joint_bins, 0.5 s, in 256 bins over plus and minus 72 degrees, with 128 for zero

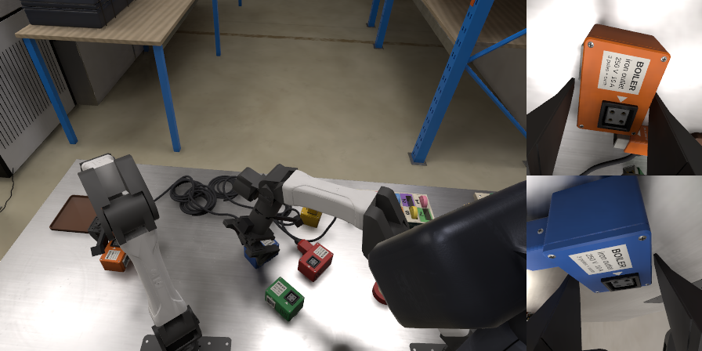R joints 57 54 47 67 63 -66, 305 161 33, -28 41 -87, -80 -59 -2, 75. L joints -36 23 99 59 90 -42, 307 519 28, 0 0 -100, 10 100 0, 75. Camera -239 135 817, 73 1 -68, 2 -100 2

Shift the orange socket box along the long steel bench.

128 128 128 128 128 128 254 128 129 129 127 128 128 248
